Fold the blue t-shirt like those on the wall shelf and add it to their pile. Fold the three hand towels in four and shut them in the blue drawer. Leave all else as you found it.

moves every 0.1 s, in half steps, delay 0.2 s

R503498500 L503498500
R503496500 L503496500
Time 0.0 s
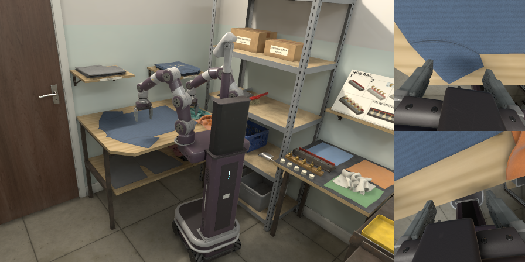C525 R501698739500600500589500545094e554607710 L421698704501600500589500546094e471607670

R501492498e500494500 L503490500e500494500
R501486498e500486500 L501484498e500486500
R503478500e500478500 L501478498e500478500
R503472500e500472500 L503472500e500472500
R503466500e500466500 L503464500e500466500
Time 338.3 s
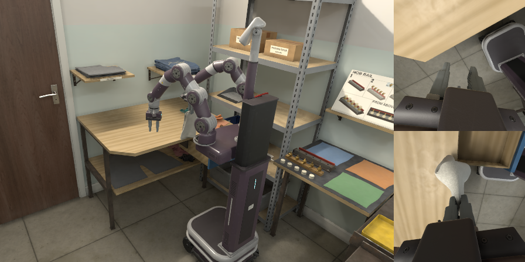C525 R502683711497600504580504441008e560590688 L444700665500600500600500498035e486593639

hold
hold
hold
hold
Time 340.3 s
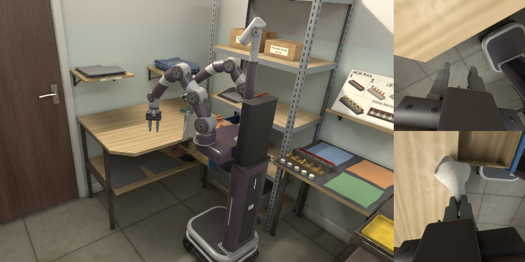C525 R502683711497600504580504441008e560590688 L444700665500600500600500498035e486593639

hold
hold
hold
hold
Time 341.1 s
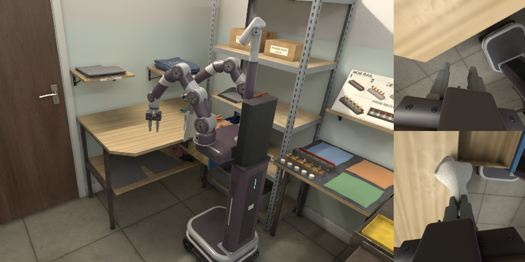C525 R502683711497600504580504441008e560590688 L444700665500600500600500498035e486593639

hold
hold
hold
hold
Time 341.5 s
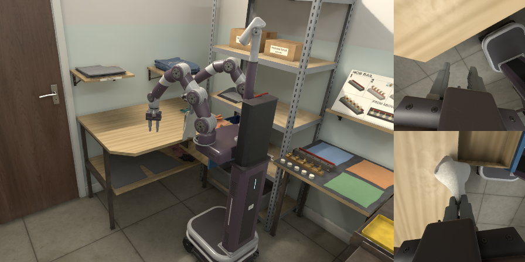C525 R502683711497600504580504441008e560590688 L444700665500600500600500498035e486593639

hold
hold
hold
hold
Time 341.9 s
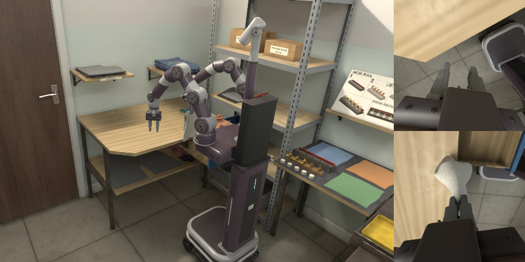C525 R502683711497600504580504441008e560590688 L444700665500600500600500498035e486593639

hold
R501508491500506500500
R501518481500512500500
R499528470500516503500
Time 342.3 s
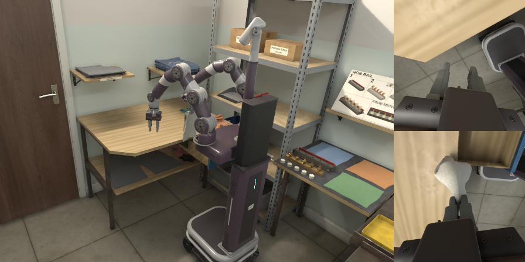C525 R502683711498600504580504440008e559590688 L444700665500600500600500498035e486593639

R498536464500520503500
R497540463500520503500
R496538468499520502500
R491536481500516503500
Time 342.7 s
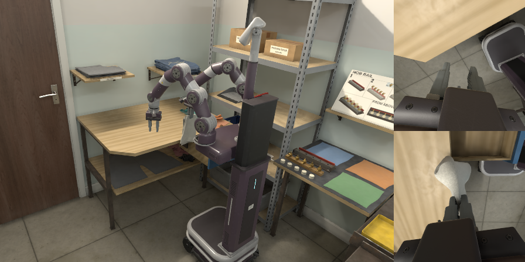C525 R501691704497600505571505430008e556592686 L444700665500600500600500498035e486593639

R484532498502512504500
R477526518504510505500
R471524533505506506500
R468520541507504507500
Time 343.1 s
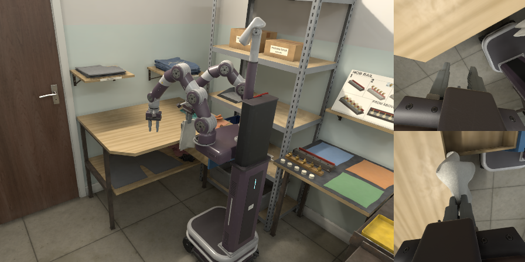C525 R498698703496600506565507424008e551596686 L444700665500600500600500498035e486593639

R469520544507502507500
R467520546507502507500
R467520546507502507500
R469520544510502507500
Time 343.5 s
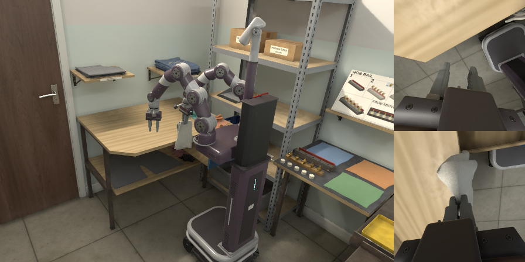C525 R490703712492599510563512423008e546601690 L444700665500600500600500498035e486593639

R467520546510502507500
R467518546509502509500
R467518546509502509500
R467520546509502509500
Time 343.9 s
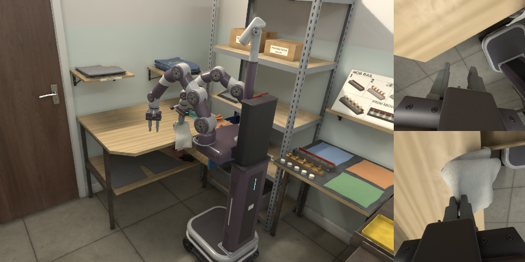C525 R483708721488598515561519423008e541608694 L444700665500600500600500498035e486593639

R466520544510502507500
R466520544511500508500
R466520544512500511500
R467522546512500511500
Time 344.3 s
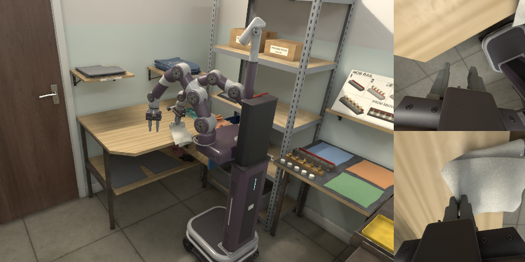C525 R476713731485597520560525424008e536615698 L444700665500600500600500498035e486593639

R467522546511500508500
R467522546511500508500
R466522544512500511500
R466520544512500511500
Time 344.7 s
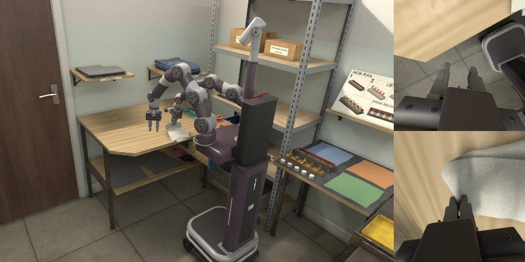C525 R469718740480594526558533426008e532624702 L444700665500600500600500498035e486593639

R467520546512500511500
R467520546513500509500
R470518542511498508500
R474514536510500507500
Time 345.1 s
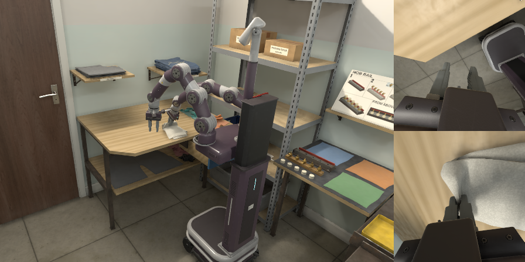C525 R461723749475591533556542428008e529634705 L444700665500600500600500498035e486593639

R481508526507498507500
R491504513
hold
hold
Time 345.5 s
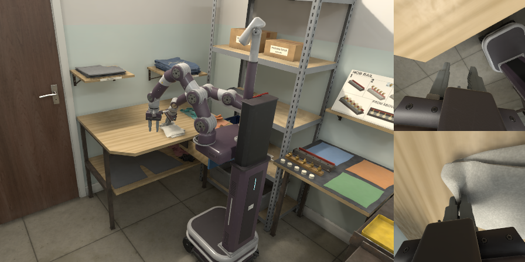C525 R457726754471589536555546430008e528640707 L444700665500600500600500498035e486593639

hold
R499502504
R499504509503500500509
R497504510
R496502509502500501510
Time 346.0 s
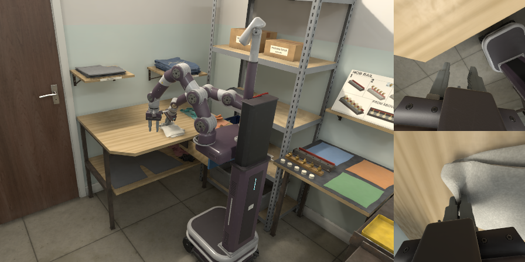C525 R456726755471588537555547431010e528641707 L444700665500600500600500498035e486593639

R496500509
R497498508500500500513
R498496506
R501496506501500498508
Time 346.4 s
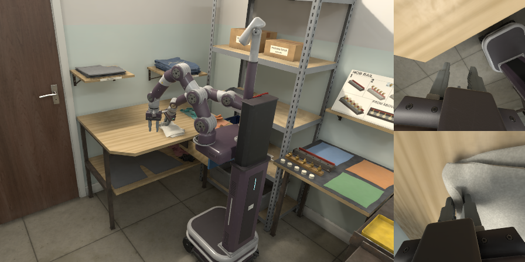C525 R455726757471588537555547431033e528644708 L444700665500600500600500498035e486593639

R505486503501498498500
R512476497500496497503
R520462492501492496500
R525450489500488493500
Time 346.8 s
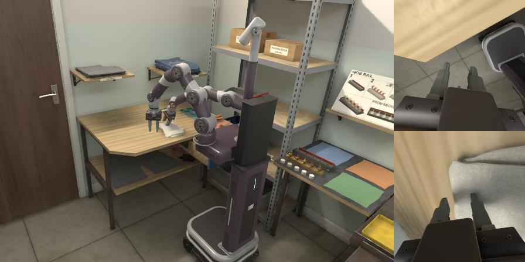C525 R455723757471589537556546432044e528642708 L444700665500600500600500498035e486593639

R530452485500484493500
R532462483500480490500
R536476481501474488500
R537486482502468487500
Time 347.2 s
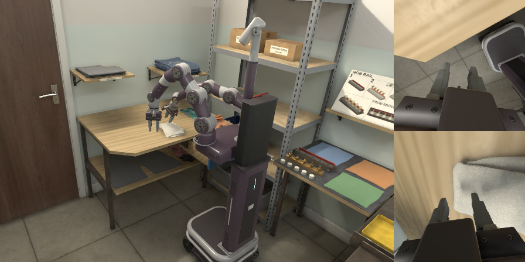C525 R461715755472590534566544439044e532630707 L444700665500600500600500498035e486593639

R542492483500464486500
R542492483499464487500
R540492482499464487500
R540492482502464487500
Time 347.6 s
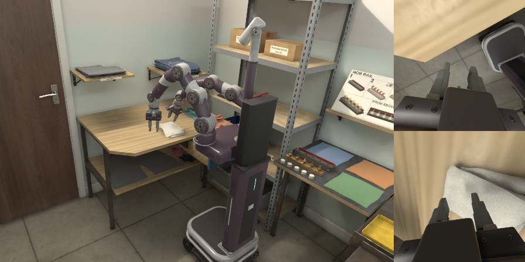C525 R469713751473592528582538458044e536622707 L444700665500600500600500498035e486593639

R540492482502466487500
R540492482500466486500
R540492482500464486500
R542494483501464488500
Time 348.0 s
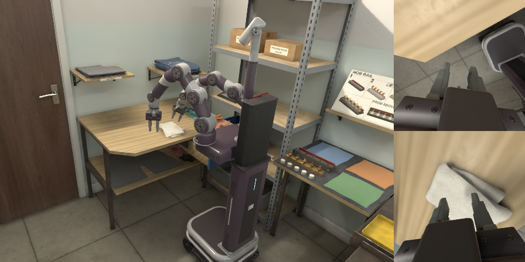C525 R476711747475594523594530481044e540616706 L444700665500600500600500498035e486593639

R542494483501466488500
R540492482500466486500
R540492482500464486500
R542494483500464486500
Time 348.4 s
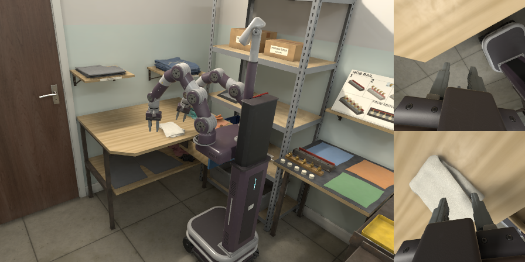C525 R485710744478596518598521506044e543611705 L444700665500600500600500498035e486593639

R542494483502464487500
R542492483502466487500
R542492483501466488500
R542492483499466487500
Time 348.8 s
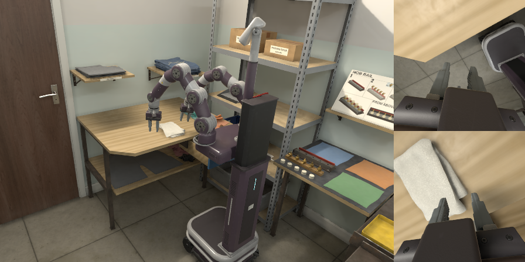C525 R493709740483597515594511532044e547607704 L444700665500600500600500498035e486593639

R542494483500466486500
R539494484502466487500
R531494488503472490500
R524496490500480493500
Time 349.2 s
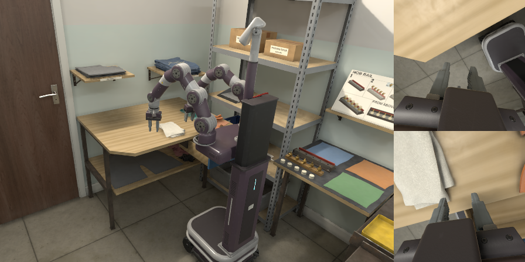C525 R501708737489599512584503555044e550603703 L444700665500600500600500498035e486593639

hold
R507498497500498497500
hold
R501498498500500500500
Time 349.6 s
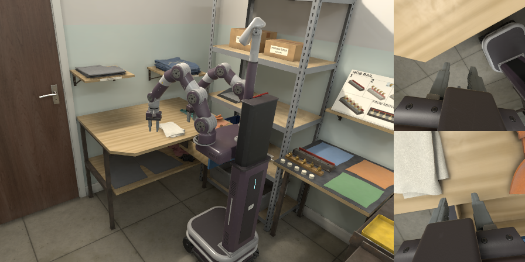C525 R504708736491599512578500562044e551602702 L444700665500600500600500498035e486593639

hold
hold
L508504513500508500500
L515512528500516503500
L522520545500524503500
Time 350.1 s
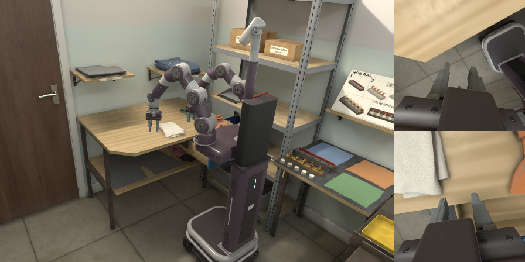C525 R504708736491599512578500562044e551602702 L444700665500600500600500497035e486593639

L528526554502530504500
L530528558502534504500
L529528560503536502500
L529528560503536502500
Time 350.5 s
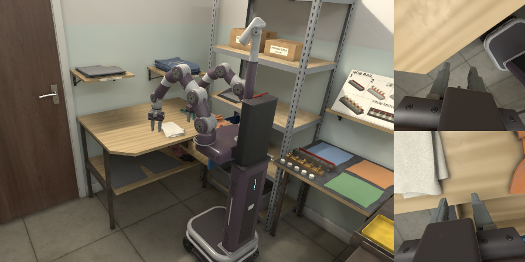C525 R504708736491599512578500562044e551602702 L448705675498600501598502478035e487596646

L530528561503534502497
L530528561502534504500
L530530561502534504500
L527528561503534502500
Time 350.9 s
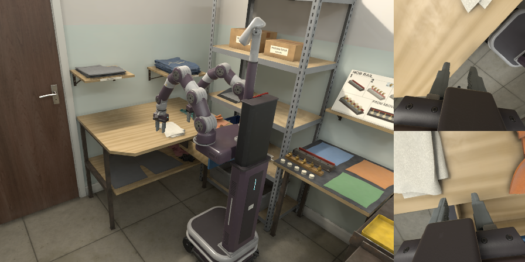C525 R504708736491599512578500562044e551602702 L454711688497600502589504455032e488601655

L529528560503534502500
L529528560503534502500
L530528558503534502500
L524522549503528502500
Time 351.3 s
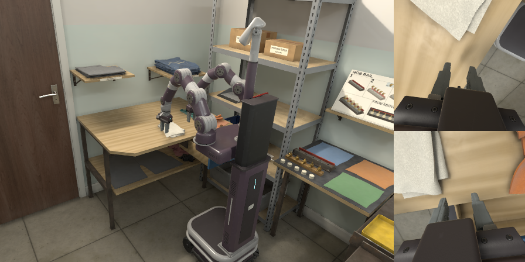C525 R504708736491599512578500562044e551602702 L459718701495600504575506434032e489607664

L516514533503518502500
L508506516503510502500
hold
hold
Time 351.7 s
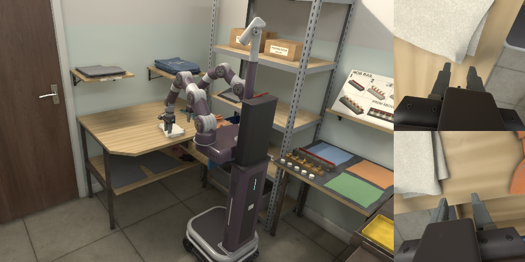C525 R504708736491599511578500562044e551602702 L463722710495600506562508422032e491611668

hold
hold
hold
hold
L500498500
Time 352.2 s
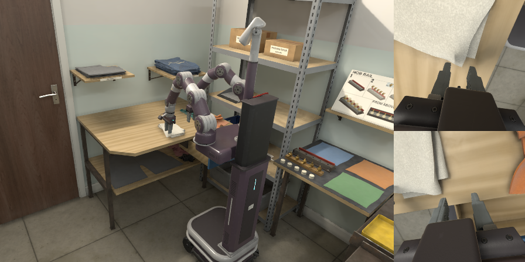C525 R504708736491599511578500562044e551602702 L463722710494600507562509422032e491611668

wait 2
L501500498
hold
L501506498
L498518499
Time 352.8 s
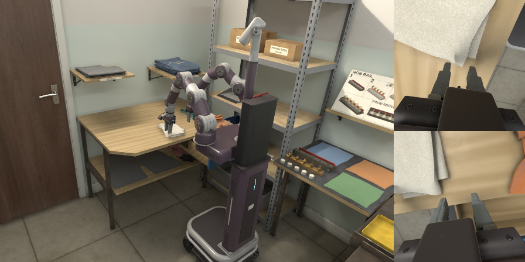C525 R504708736491599511578500562044e551602702 L463722710494600507562509422032e491611668

L497530498
L496532499
L498530499
L498528499500500500500
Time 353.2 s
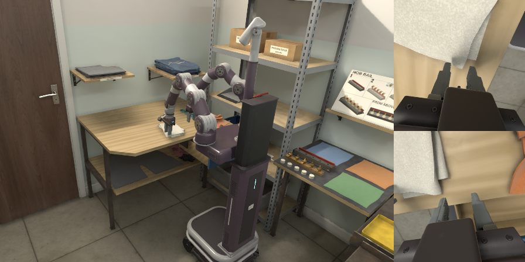C525 R504708736491599511578500562044e551602702 L462727710495600507562509422032e489615670

L498522499498500499494
hold
L500502500500498500494
hold
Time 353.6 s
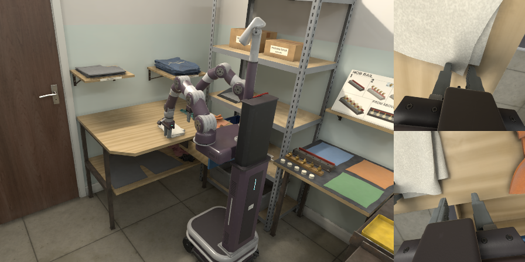C525 R504708736491599512578500562044e551602702 L462733710495600506562508422026e488619672

L500502500498500499495
hold
L500500500498500499494
hold
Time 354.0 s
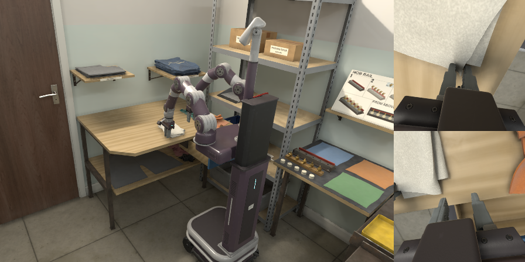C525 R504708736491599512578500562044e551602702 L461733711496600506562507422016e487619672

L500500500498500499497
hold
hold
L500500500497500500500
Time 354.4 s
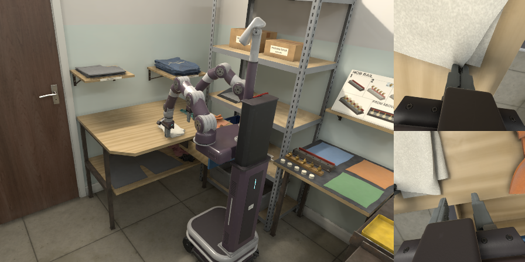C525 R504708736491599512578500562044e551602702 L461733711496600505562506422006e487620672

hold
L500498500
hold
L501496498
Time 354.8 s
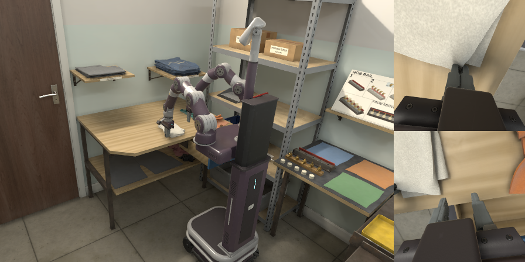C525 R504708736491599511578500562044e551602702 L461732711496600504562505422005e487620673

L503492500
L506484499
L507478500
L508474499500500500495
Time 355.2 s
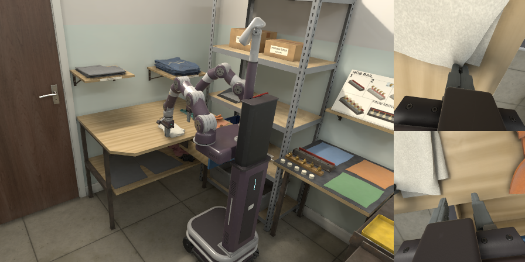C525 R504708736491599511578500562044e551602702 L461731711496600504562505422005e488619672

L508476499
L509478501
L512484501
L514494500
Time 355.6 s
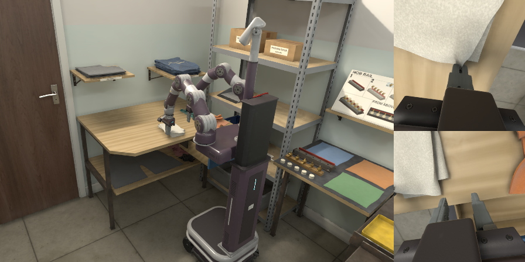C525 R504708736491599511578500562044e551602702 L463726711496600504562505422003e489615671

L517504500
L519508501
L522508501
L520508502
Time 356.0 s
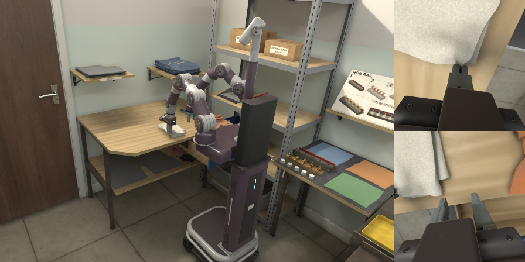C525 R504708736491599511578500562044e551602702 L466727712496600504562505422003e491615671

L514506500501500498500
L508502499
hold
hold
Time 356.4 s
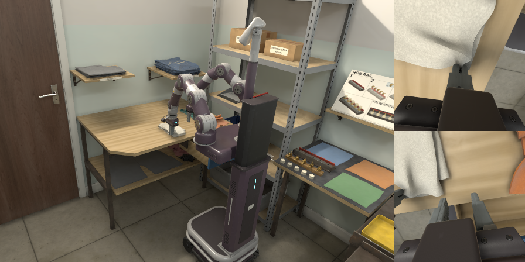C525 R504708736491599511578500562044e551602702 L469728712497600504562505422003e492615672

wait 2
R514498505500492500500 L507490505
R527498510500484497500 L510478510
R541496515500476497500 L518466516
R552494517501470496500 L522460521
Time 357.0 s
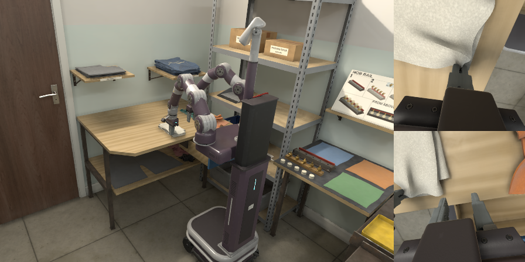C525 R505708736491599511576499565044e552602703 L469727713497600504562505422003e493614672

R556494518501468496500 L524458522
R553494518499468494500 L524456522500502500500
R549496518499470494500 L525458523
R543496516499474494500 L529462525
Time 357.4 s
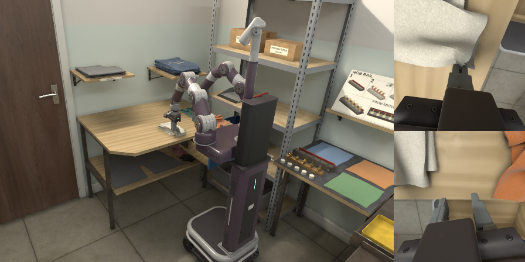C525 R516707740492599509560498580044e558599706 L473719717497600504562505422003e498610671

R540496513501478496500 L532464528
R535496510501480496500 L533468529
R529496508501484496500 L525478523
R523496506500488497500 L515492510
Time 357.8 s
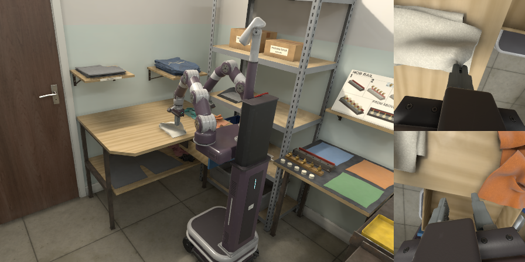C525 R525706744493600507544496590044e562597707 L479711723496600504562505421003e502608672

R512498504 L495512494
R504498501501498498500 L481528479
L472538470
L470538469
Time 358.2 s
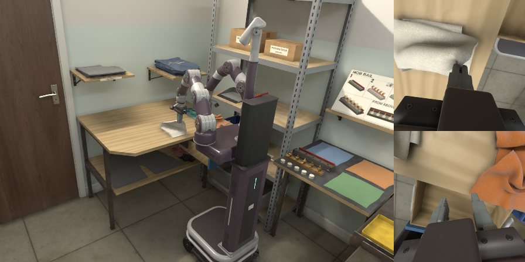C525 R528706745494600507537496593044e564597708 L481711725497600504562505422003e502609672

L470540469
L472540470
L472540470
L474538471
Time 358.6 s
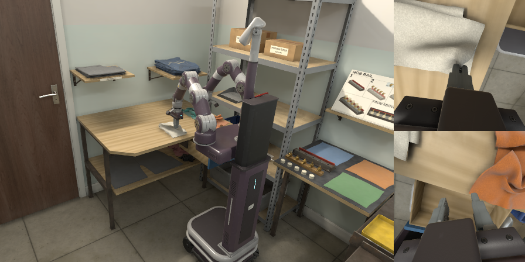C525 R528706745495600507537495593044e564597708 L475720718497600504562505421003e497612673

L479530478
L487520483
L494510491
hold
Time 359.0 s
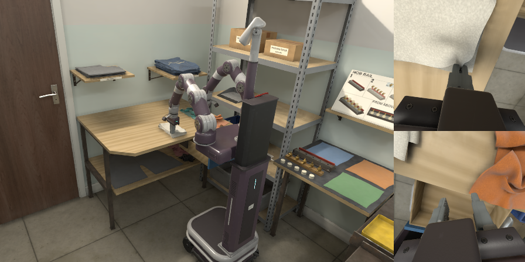C525 R528706745495600507537495593044e564597708 L470728713497600504562505421003e493616673

hold
L501498498
hold
hold
R500498497
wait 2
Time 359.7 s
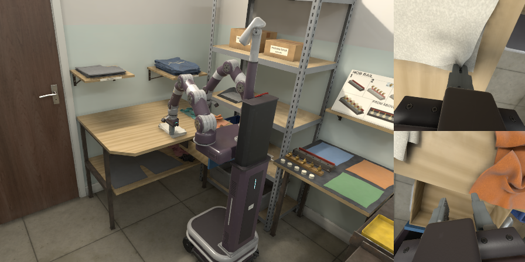C525 R528706745495600507537495593044e564597708 L469729713497600504562505421003e492616673

hold
L499500492
L498504486
L497504483
L496504485499500502510
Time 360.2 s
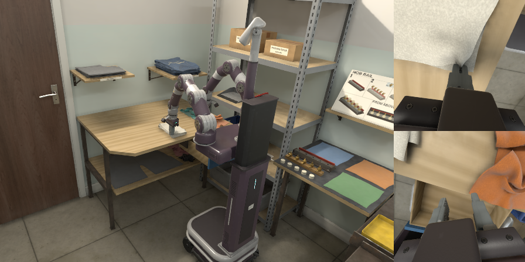C525 R528706745495600507537495593044e564597708 L469729712497600504562505421003e492616672

L499502487499500502507
L504500488500498500507
L505498489
L506498492500500500509
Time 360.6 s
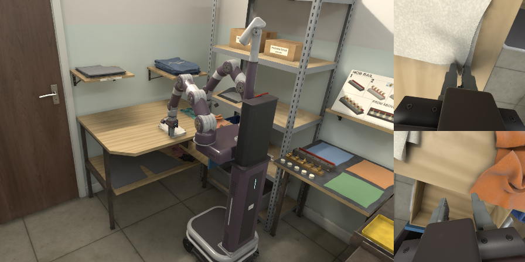C525 R528706745495600507537495593044e564597708 L468730709496600504562505422011e492615671

L507496493
L507492493500500500504
L506482495502500501500
L508472496502500501504
